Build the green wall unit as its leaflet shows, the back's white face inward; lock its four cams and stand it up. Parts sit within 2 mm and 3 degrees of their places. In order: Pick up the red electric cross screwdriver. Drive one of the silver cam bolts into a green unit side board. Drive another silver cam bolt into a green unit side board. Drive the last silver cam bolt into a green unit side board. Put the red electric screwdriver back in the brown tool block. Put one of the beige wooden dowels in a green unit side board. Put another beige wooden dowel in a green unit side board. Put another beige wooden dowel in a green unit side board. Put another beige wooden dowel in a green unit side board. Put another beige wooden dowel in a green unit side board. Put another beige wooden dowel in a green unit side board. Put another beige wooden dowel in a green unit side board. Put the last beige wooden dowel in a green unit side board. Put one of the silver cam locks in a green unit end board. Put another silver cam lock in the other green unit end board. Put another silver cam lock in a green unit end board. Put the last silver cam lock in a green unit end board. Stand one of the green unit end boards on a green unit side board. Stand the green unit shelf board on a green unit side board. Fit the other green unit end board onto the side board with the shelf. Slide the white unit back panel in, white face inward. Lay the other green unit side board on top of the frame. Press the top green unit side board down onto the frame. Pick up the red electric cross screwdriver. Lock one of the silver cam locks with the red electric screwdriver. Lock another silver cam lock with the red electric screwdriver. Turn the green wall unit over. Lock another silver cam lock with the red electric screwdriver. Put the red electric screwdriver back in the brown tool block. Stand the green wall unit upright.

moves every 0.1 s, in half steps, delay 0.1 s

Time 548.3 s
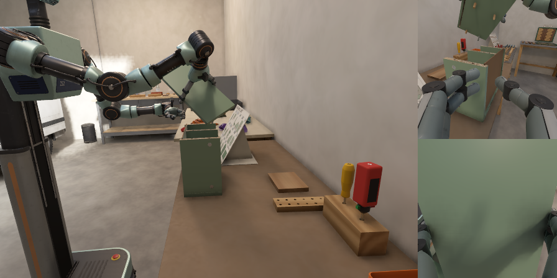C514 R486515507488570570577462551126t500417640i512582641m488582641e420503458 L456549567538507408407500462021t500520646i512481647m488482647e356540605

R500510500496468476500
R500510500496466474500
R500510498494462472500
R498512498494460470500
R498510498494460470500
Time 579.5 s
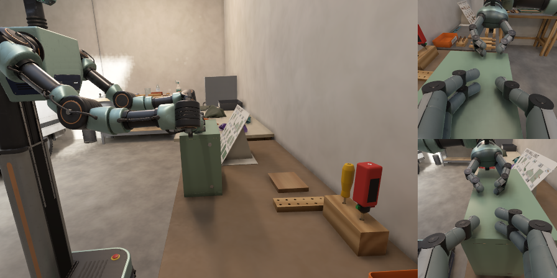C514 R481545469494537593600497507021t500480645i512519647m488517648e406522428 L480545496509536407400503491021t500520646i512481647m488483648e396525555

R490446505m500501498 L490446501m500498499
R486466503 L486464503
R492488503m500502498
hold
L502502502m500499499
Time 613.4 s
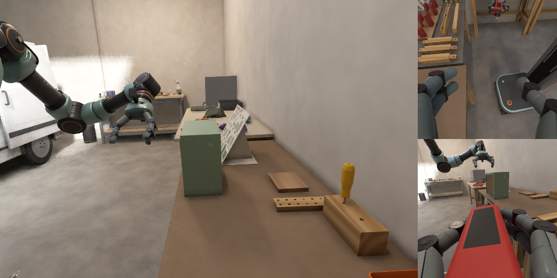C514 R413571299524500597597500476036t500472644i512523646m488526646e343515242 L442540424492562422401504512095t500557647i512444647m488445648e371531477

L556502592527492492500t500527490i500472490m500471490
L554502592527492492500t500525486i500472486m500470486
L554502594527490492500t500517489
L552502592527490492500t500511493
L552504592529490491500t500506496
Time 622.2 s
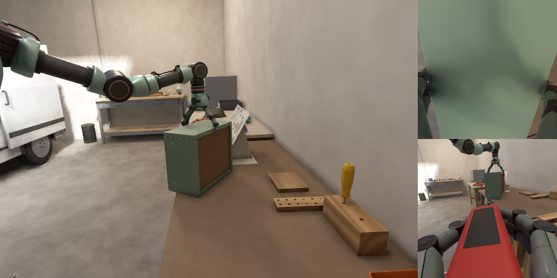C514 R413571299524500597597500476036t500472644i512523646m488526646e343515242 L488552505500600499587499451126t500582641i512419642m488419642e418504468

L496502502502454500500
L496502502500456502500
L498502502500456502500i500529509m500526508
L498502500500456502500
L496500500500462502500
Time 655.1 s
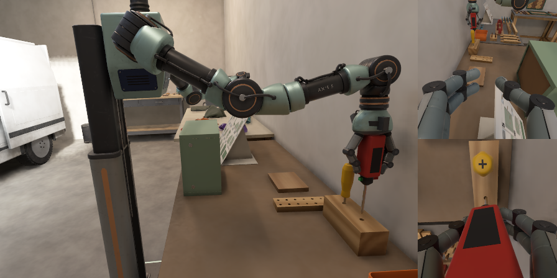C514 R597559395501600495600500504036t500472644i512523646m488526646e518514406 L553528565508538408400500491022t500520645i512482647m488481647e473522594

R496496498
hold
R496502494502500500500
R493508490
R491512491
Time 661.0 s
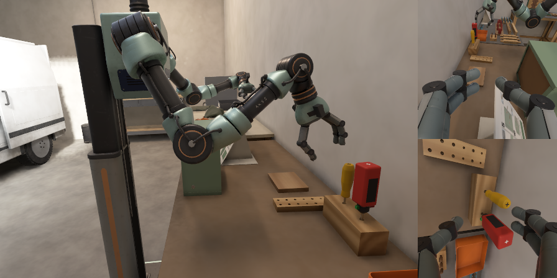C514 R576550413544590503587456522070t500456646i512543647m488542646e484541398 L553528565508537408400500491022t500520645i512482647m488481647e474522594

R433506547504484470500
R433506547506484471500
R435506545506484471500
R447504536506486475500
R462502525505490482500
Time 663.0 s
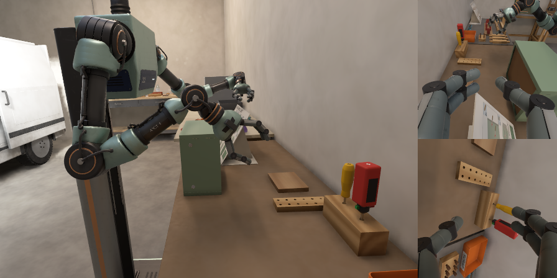C514 R527552421574567509563427527070t500456646i512543647m488542646e414549403 L541528555498538407400500503022t500520645i512482647m488481647e466522593

B437521449
B435522447
B433523445
B434523446
B434523446
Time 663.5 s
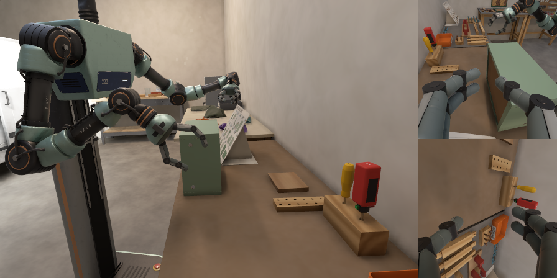C514 R480551413574567495567427514070t500456646i512543647m488542646e366549417 L519528543480538409402500522022t500520645i512482647m488481647e453522594

B436522447
B440520450
B446518456
B452516461
B458514466
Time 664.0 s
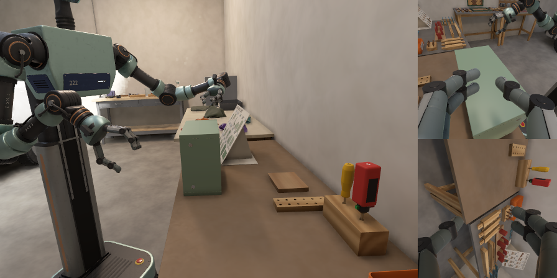C514 R433551415572567481568427502070t500456646i512543647m488542646e323549440 L496528535464538415408500539022t500520645i512482647m488481647e441522597

B465511472
B473508478
B482505485
B492503493
hold
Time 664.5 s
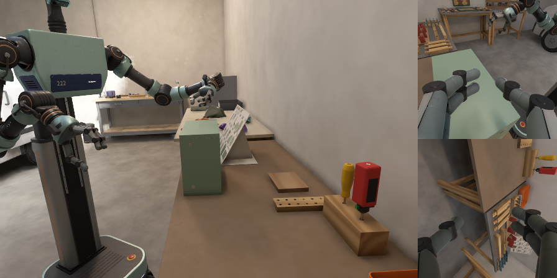C514 R410551419570566474568427495070t500456646i512543647m488542646e302549455 L484528533456537419412501548022t500520645i512482647m488481647e435522599

hold
hold
R496498501
hold
hold
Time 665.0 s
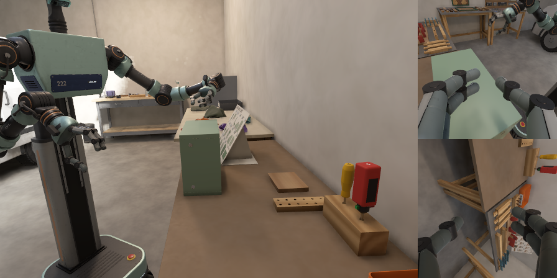C514 R410552419570567474568427495070t500456646i512543647m488542646e302549456 L484528532455537419412500548022t500520645i512482647m488481647e435522600

hold
hold
hold
hold
L504516515497494500500t500506500i500494500m500494500
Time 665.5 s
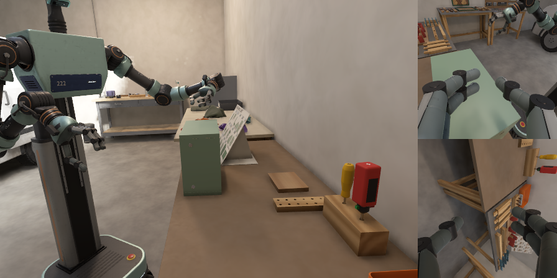C514 R410552419570567474568427495070t500456646i512543647m488542646e302549456 L484528532455538419412500548022t500520645i512482647m488481647e435522600

L514538530494486499500t500514500i500485500m500486500
L522560544492480499500t500522500i500478500m500478500
L525572551489478499500t500526500i500473500m500473500
L521580552487476500500t500528500i500471500m500471500
L514582550488476501500t500530500i500471500m500472500
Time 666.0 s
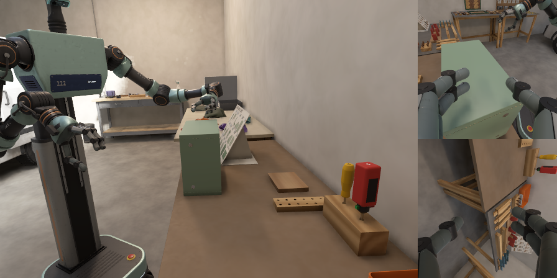C514 R410552419570567474568427495070t500456646i512543647m488542646e301549456 L489540540466532412407503537060t500540646i512462647m488462647e430523606

L504584548491476502500t500526500i500475500m500472499
L497602551495474507500t500526495i500473494m500465492
L497632561501472517500t500523490i500472487m500459481
L501654568505470529500t500522486i500476486m500469477
L520504502501504507500t500491503i500509503m500512507 B500500500
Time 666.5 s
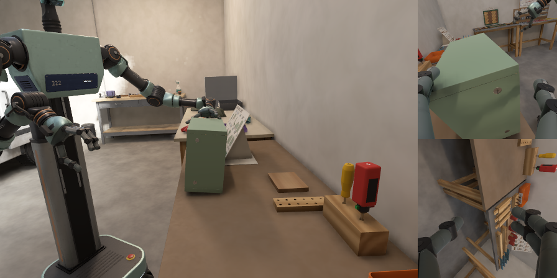C514 R407551418571566474567426494070t500456646i512543647m488542646e301549456 L489552548485518403404520519126t500580643i512421643m488403634e424526610

L509470475t500484507i500519509m500529521
Li500522511m500535522
Li500510504m500525511
Li500503501m500515506
hold
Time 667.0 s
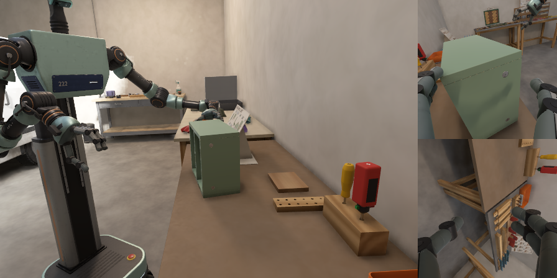C514 R411552419570567474568427495070t500456646i512543647m488542646e302549456 L493554549483518403404519520126t500571645i512431647m488423644e425526611

L497498502500500503500m500507503
Lm500507503
L499498498t500504500i500495500m500503503
L497494512t500513495i500487495m500492497
L498492530t500521489i500479489m500481489
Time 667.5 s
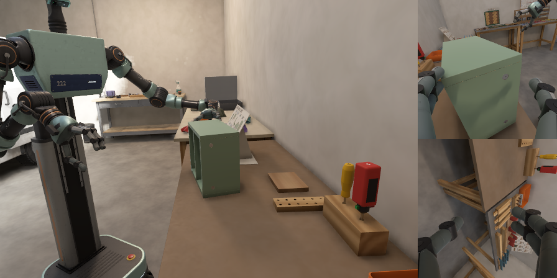C514 R410552419570567474568427495070t500456646i512543647m488542646e301549456 L493553549483518403403517520125t500571646i512430647m488428646e425526611

L499498537500496500500t500521486i500479487m500477485
L499510534500492503500m500483489
L491536520499482508500
L482558504499472511500
L475574497498466514500
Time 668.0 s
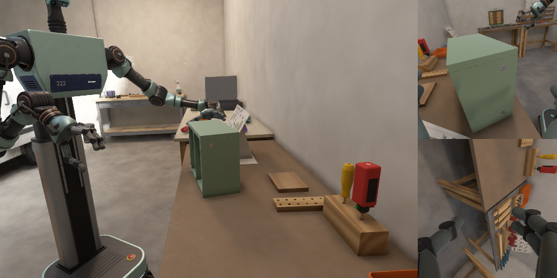C514 R410552419570567474568427495070t500456646i512543647m488542646e301549456 L493556556489517402402514513126t500595632i512407634m488405633e422525615

L472580497500462516500
L473576495500464513500
L479564493499468511500
L491544482499480508500
L499522470501492504500
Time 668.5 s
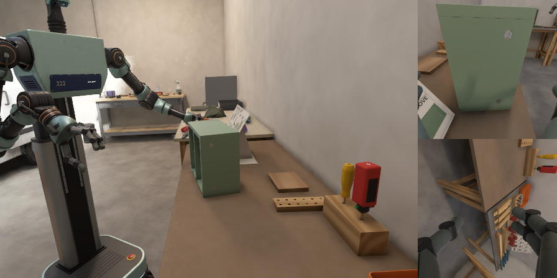C514 R410552419570567474568427495070t500456646i512543647m488542646e301549456 L487576556518517403402501482126t500596631i512406634m488405633e406531620

L504506476
L500500490
L497498500
hold
hold
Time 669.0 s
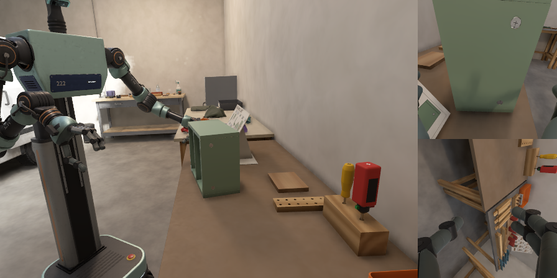C514 R410552419570567474568427495070t500456646i512543647m488542646e301549456 L488579551521517404402500479126t500596631i512406634m488405633e405533618

hold
L502502483500498500500
L507504467
L507504461
L507504464500500497500
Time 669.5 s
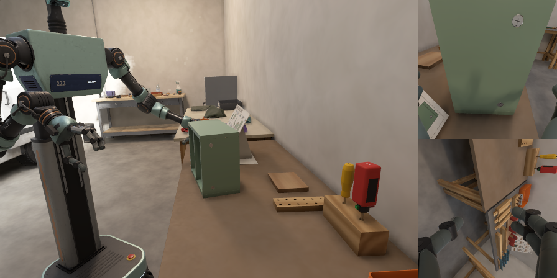C514 R410552419570567474568427495070t500456646i512543647m488542646e301549456 L489580548522517404402499478126t500596631i512406634m488405633e405535616

L505504465
L505502468
L504504469
L505502473
L502502483
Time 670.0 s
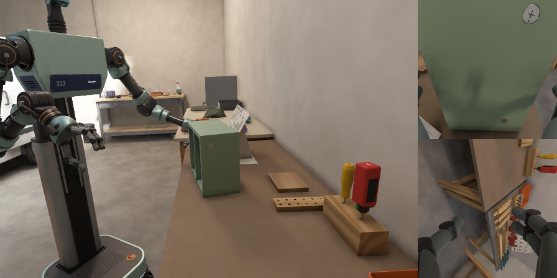C514 R410552419570567474568427495070t500456646i512543647m488542646e301549456 L491581539522517404402501478126t500596631i512406634m488405633e407538609

hold
hold
Lt500497503i500505503m500505503
Lt500489509i500512509m500512509
Li500512509
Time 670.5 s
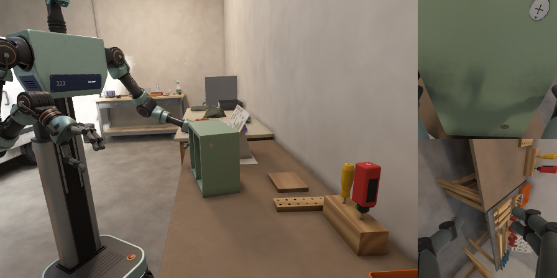C514 R410552419570567474568427495070t500456646i512543647m488542646e301549456 L491582537522517404402500478126t500594632i512408635m488406634e407539607

Lt500488508i500512508m500511507
Lt500487508i500501501m500515508
Lt500495502i500508503m500507503
Lt500483507i500518507m500516506
Lt500470510i500529510m500526509
Lt500465510i500531510m500530509
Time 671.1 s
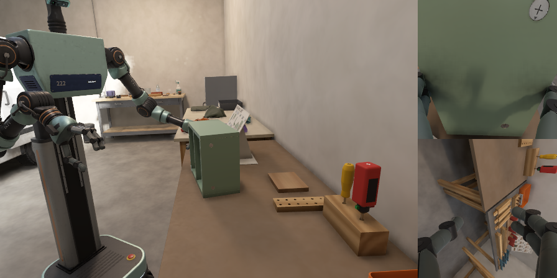C514 R410552419570567474568427495070t500456646i512543647m488542646e301549456 L491582537522517404403500478126t500584640i512416641m488417641e407539607

hold
Lt500466510
hold
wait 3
L499476493506500501500
L501456489510500503500
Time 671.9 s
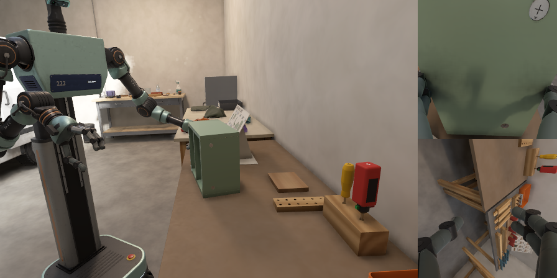C514 R410552419570567474568427495070t500456646i512543647m488542646e301549456 L491582537522518404403500478126t500583640i512418641m488418642e407539607

L502438483510500503500
L500430484512500503500
L499422483515500503500
L501420479517500505500
L503418472519500505500
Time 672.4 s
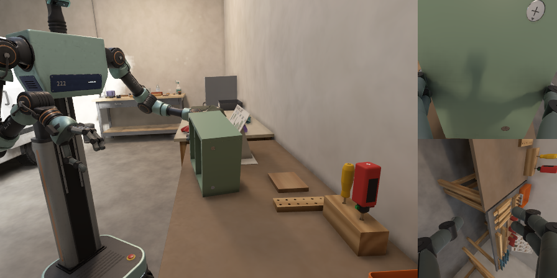C514 R410552419570567474568427495070t500456646i512543647m488542646e301549456 L492568532521530407403500478126t500583640i512418642m488419642e406535615

L507422467519500505500
L507426461519500505500
L506430457519500505500
L507434454519500505500
L508440453518500506500
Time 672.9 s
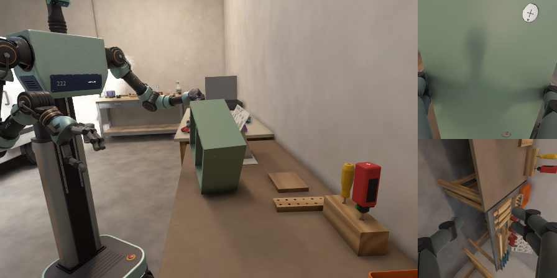C514 R410552419570567474568427495070t500456646i512543647m488542646e301549456 L494551522520548414402501478126t500583640i512419642m488419642e413532614

L510442449518500506500
L509446444521498507500
L510452439521498507500
L512458437521500507500
L512464434521500507500
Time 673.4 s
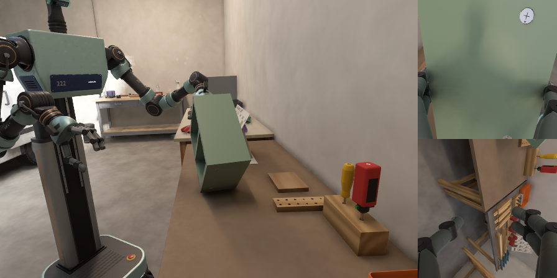C514 R410552419570567474568427495070t500456646i512543647m488542646e301549456 L498539507518564425402501478126t500583641i512419642m488419642e424535591

L513468433521498507500
L514476430521498507500
L513484433521498507500
L513492439521498507500
L512500444518498506500
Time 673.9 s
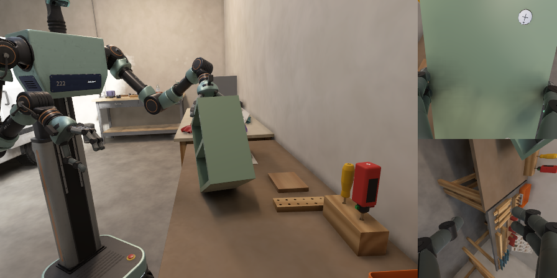C514 R409552419570567474568427495070t500456646i512543647m488542646e301549456 L502534489515578439402501478126t500583640i512419642m488419642e432530559

L510510451515498506500
L509516460514498504500
L508522465512500506500
L506528469512500506500
L506532475511498504500
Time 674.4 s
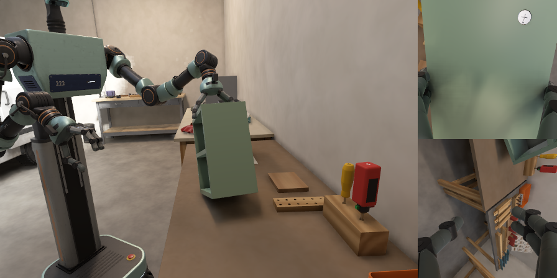C514 R409552419570567474568427495070t500456646i512543647m488542646e301549456 L505534476512586450402501478126t500583640i512419642m488419642e435518541

L505536481509498505500
L504538486508498504500
L503542490508498504500
L502544493507500505500
L502546496507500505500
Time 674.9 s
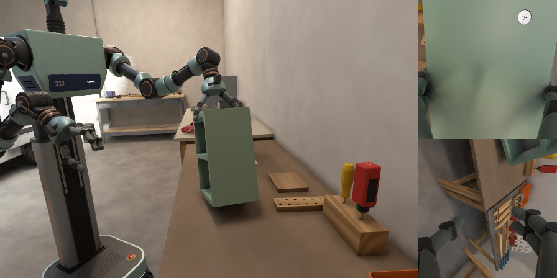C514 R409552419570567474568427495070t500456646i512543647m488542646e301549456 L506535468511589456402502478126t500583640i512419642m488418641e437510534

hold
hold
L497542515
hold
hold
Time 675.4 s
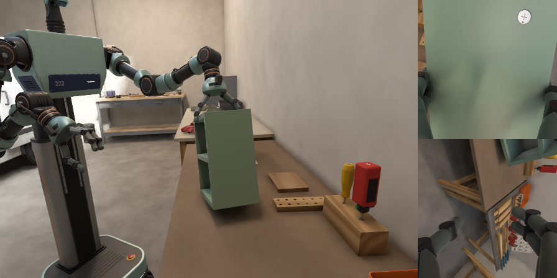C514 R409552419570567474568427495070t500456646i512543647m488542646e301549456 L507535466511590458402501478126t500583640i512419642m488419641e437507532

hold
L502498503500500500500
hold
hold
hold
hold
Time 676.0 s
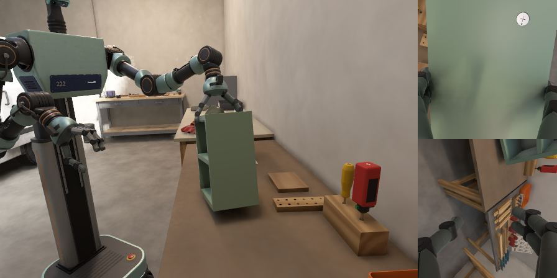C514 R410552418570567474568427494070t500456646i512543647m488542646e301549456 L508535465511591459402502479126t500583640i512420642m488419642e437506531

hold
hold
Lt500465508i500524506m500537511
L500504500500500500500t500469502i500520501m500529503
Lt500471501i500516500m500526502
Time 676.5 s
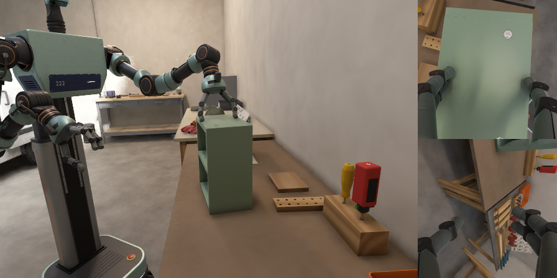C514 R409551419570567474568427495070t500456646i512543647m488542646e301549456 L506533466512590458402503479103t500561649i512446651m488436648e437507532

Lt500473500i500511499m500521500
L507514509
hold
hold
Lt500485500
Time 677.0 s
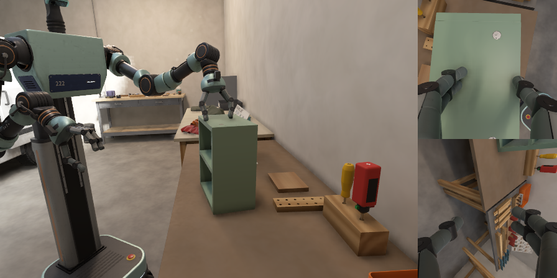C514 R409552419570567474568427494070t500456646i512543647m488542646e301549456 L506532465513590458402504479071t500546650i512463651m488454650e437506531

L506518511t500493501i500493500m500501501
Lt500520497i500469496m500477497
Lt500543486i500450487m500457488
Lt500547482i500449482m500450483
Lt500537481m500459479
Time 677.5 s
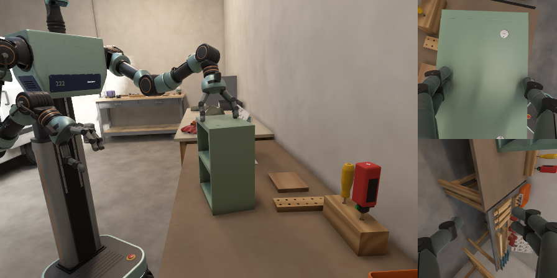C514 R410552419570567474568427495070t500456646i512543647m488542646e301549456 L507534465512590459402504479124t500570645i512429646m488429646e437506531

Lt500518489i500483490m500480488
Lm500493495
Lm500501500
Lm500502501
Li500499499
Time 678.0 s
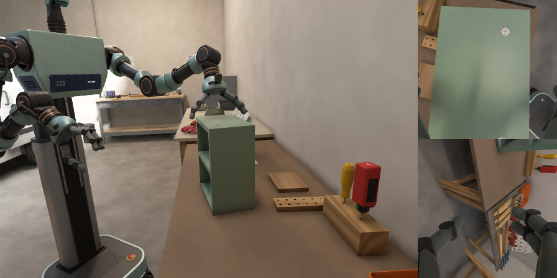C514 R409552419570567474568427495070t500456646i512543647m488542646e301549456 L507534466512590458402503479126t500597631i512405633m488404632e437507532

L500498503
hold
hold
hold
L494502512501498504500
L491510527
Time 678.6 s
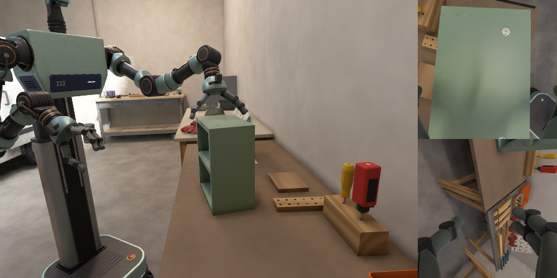C514 R409552419570567474568427495070t500456646i512543647m488542646e301549456 L507534466512590458402503479126t500597631i512404632m488404633e437507532

L492496535500498503500
L492468532
L492438529
L491426527
L491420527
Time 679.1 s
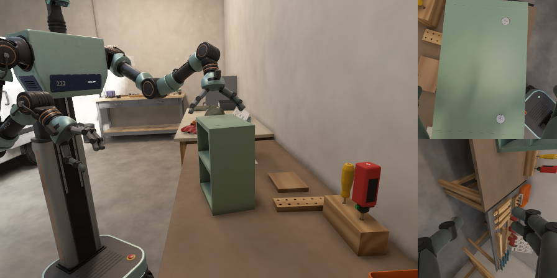C514 R410552419570567474568427495070t500456646i512543647m488542646e301549456 L505529473510590459403501477126t500597631i512404632m488404633e437509535

L491420530
L493430526
L493446521
L494468512501502502500
L498484507
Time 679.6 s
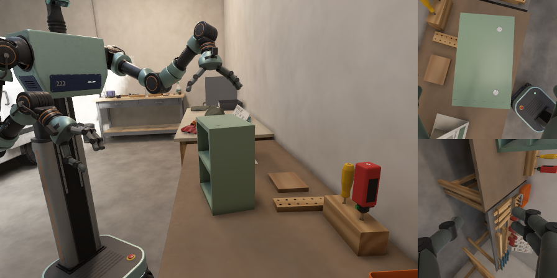C514 R410552419570567474568427495070t500456646i512543647m488542646e301549456 L504511480510590459403501477126t500597631i512404632m488404633e441504536

hold
hold
hold
hold
hold
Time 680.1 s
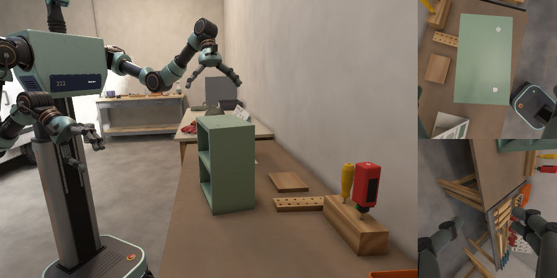C514 R410552419570567474568427495070t500456646i512543647m488542646e301549456 L504509480509591459402500478126t500597631i512404632m488404633e442502536

hold
hold
hold
hold
hold
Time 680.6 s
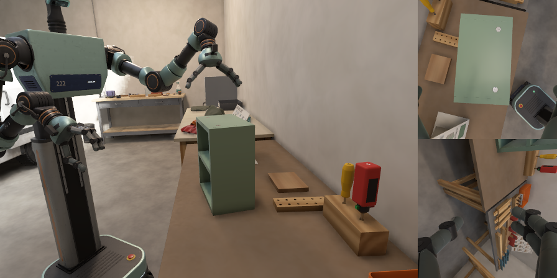C514 R410552419570567474568427495070t500456646i512543647m488542646e301549456 L504509480509591459402500478126t500597631i512404632m488404633e442502536

done
